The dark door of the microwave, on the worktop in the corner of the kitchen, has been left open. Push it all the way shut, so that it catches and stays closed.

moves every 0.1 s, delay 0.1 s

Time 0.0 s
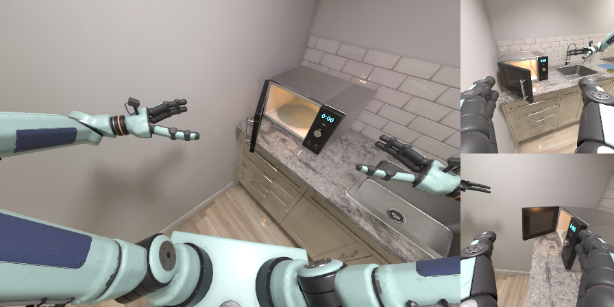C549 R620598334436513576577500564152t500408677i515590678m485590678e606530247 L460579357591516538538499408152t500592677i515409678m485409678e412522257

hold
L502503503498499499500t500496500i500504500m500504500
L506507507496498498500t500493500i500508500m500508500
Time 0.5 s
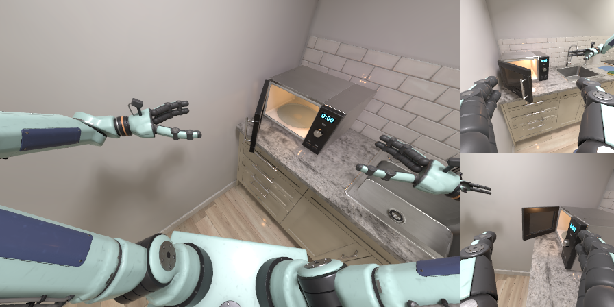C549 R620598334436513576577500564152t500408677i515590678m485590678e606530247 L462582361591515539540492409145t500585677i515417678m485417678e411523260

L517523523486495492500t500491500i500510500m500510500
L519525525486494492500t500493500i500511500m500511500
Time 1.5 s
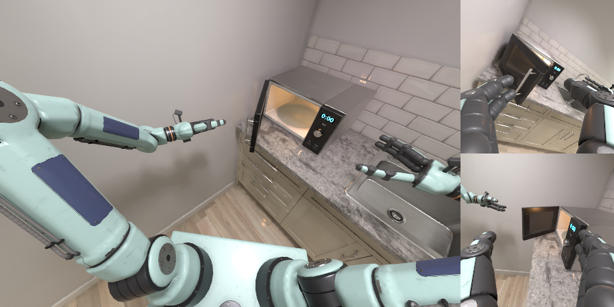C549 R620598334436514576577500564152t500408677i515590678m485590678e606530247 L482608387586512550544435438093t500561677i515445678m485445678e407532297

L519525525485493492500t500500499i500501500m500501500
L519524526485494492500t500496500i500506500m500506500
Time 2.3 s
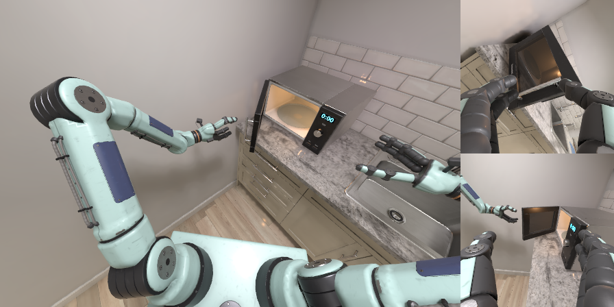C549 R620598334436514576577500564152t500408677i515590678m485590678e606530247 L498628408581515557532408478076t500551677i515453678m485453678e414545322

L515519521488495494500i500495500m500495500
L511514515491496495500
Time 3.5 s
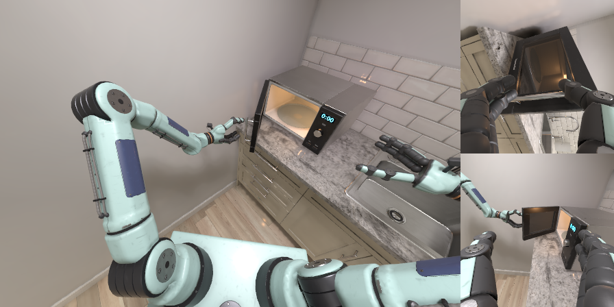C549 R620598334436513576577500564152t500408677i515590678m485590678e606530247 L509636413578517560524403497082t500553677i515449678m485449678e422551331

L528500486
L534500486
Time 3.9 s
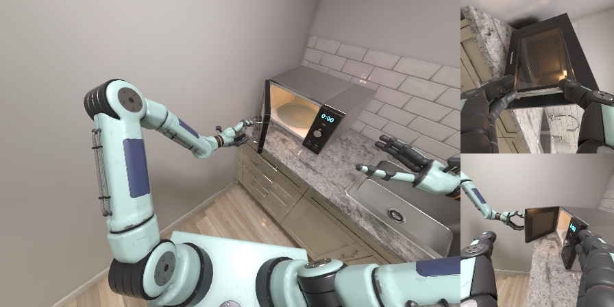C549 R620598334436513576577500564152t500408677i515590678m485590678e606530247 L522636407578517560524403497082t500553677i515449678m485449678e429550332

L550499490502500498500e531507510
L551500492501500497500e532511512
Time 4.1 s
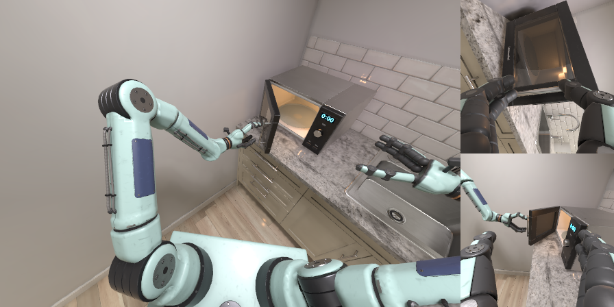C549 R620598334436513576577500564152t500408677i515590678m485590678e606530247 L535636404578515560522403495082t500553677i515449678m485449678e438552335

L551501494500500495500
L552501497500499494500
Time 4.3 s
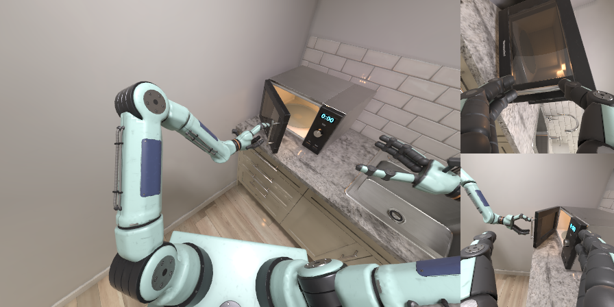C549 R620598334436514576577500564152t500408677i515590678m485590678e606530247 L543636403579513560520402495082t500553677i515449678m485449678e442553336

L552501500499499493500
L551500503499499492500
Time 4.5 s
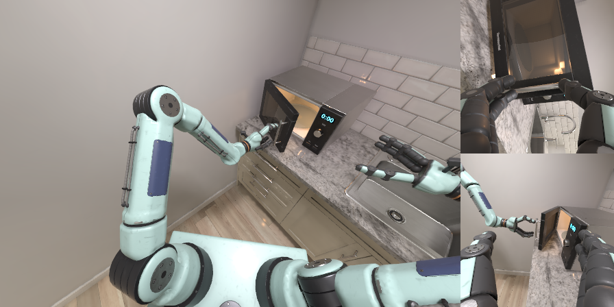C549 R620598334436514576577500564152t500408677i515590678m485590678e606530247 L555636403579510561516401496082t500553677i515449678m485449678e450557339

L550500506498499492500
L548500509498500493500
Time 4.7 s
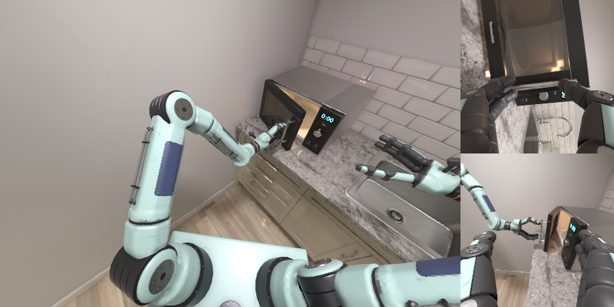C549 R620598334436514576577500564152t500408677i515590678m485590678e606530247 L568636404579505561508400497082t500553677i515449678m485449678e461563342

L545500511498500494500
L538500512498500495500
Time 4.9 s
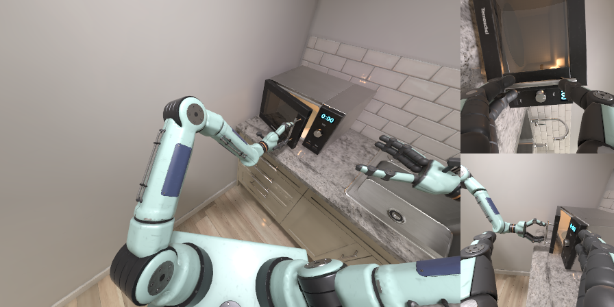C549 R620598334436513576577500564152t500408677i515590678m485590678e606530247 L578636406579502561504400499082t500553677i515449678m485449678e468568343

L530500512499500497500
L523499511499500498500
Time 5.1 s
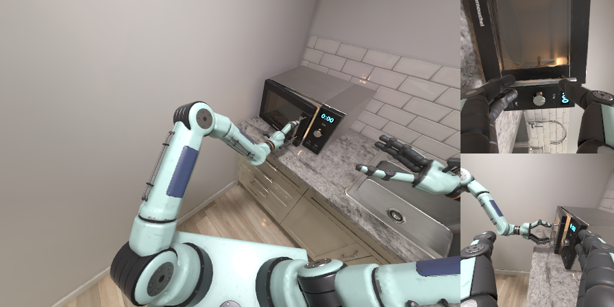C549 R620598334436514576577500564152t500408677i515590678m485590678e606530247 L585636409579500561501400499082t500553677i515449678m485449678e472572344

L517500509
L514500508e507510502
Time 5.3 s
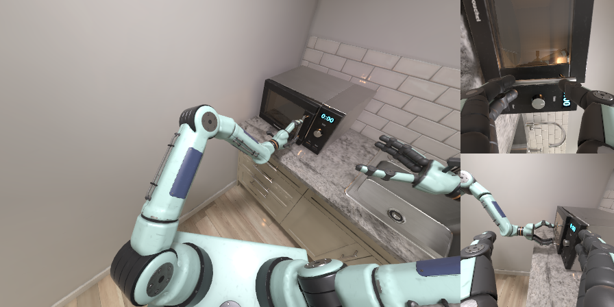C549 R620598334436513576577500564152t500408677i515590678m485590678e606530247 L588636410579500561500400500081t500553677i515449678m485449678e474573344

L514500509
L516499510
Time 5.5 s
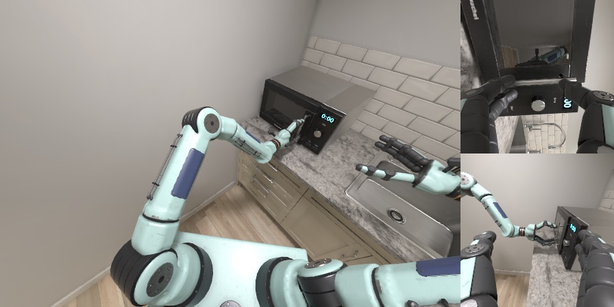C549 R620598334436514576577500564152t500408677i515590678m485590678e607530248 L591636412579499561499400499082t500553676i515449678m485449678e476575345

L519499512
L517499511
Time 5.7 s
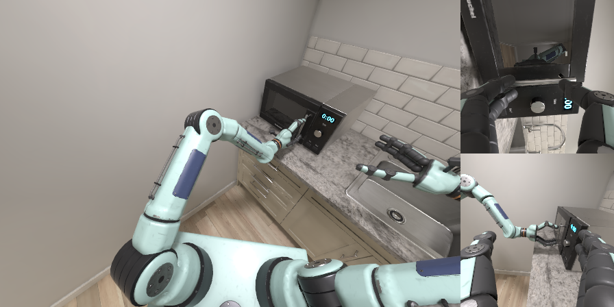C549 R620597334436513576577499564152t500408677i515590678m485590678e607530248 L593636413579497561498400498081t500552676i515449678m485449678e478578346

L513500508
hold
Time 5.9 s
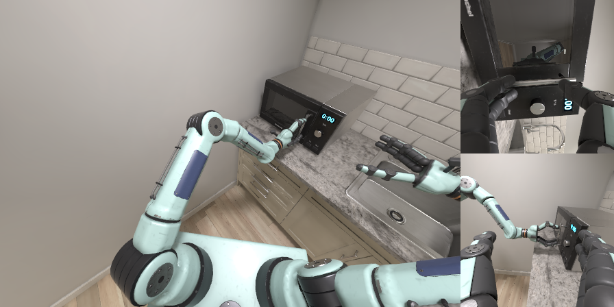C549 R620597334437514576577499564152t500408677i515590678m485590678e607530248 L594636414579496561496400498081t500552675i515449678m485449678e479579346

Lt500500502
hold
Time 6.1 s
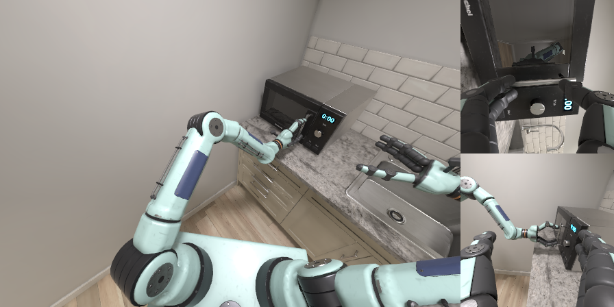C549 R620597334437514576577499564152t500408677i515590678m485590678e607530248 L594636413579495561495400497082t500553675i515449678m485449678e479580346

L508498504t500504502i500496500m500497500
L501498498497500508500t500509502i500492500m500493500
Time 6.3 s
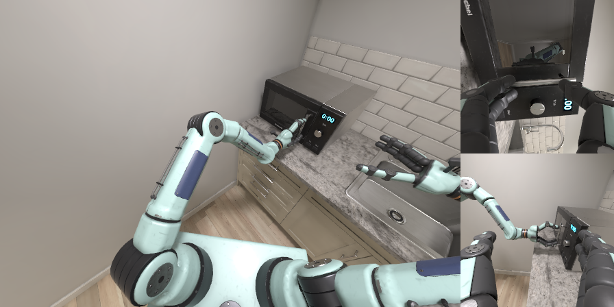C549 R620597334437514576577499564152t500408677i515590678m485590678e607530248 L594636413579495561495400497081t500553676i515449678m485448678e479580346

L489496489497501510500t500514502i500487500m500490500
L475492478498501511500t500518501i500488500m500489500
